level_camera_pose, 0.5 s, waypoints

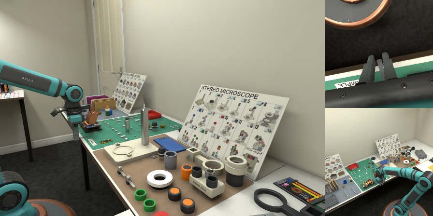R -430 392 960, -1 100 0, -55 0 84, 18. Base. Camera 1182, 0 24 97, 100 0 0
R392598490499600500445500584018 B500500500

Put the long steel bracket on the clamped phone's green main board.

R392598490499600500445500584010
